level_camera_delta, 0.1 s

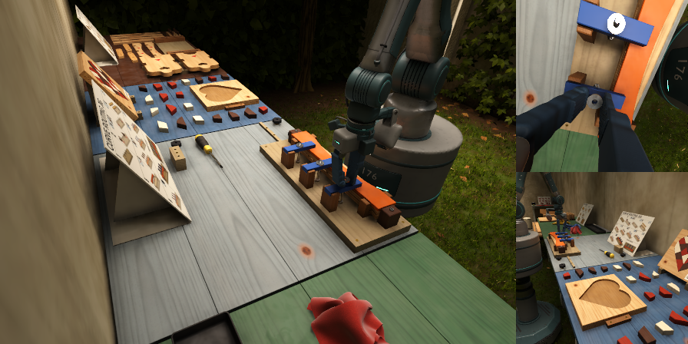R 254 493 681, 3 100 1, 90 -3 43, 23. Base. Camera 597, 2 58 82, 100 -3 0

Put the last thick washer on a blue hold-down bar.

R500509500500500500495 B500500500
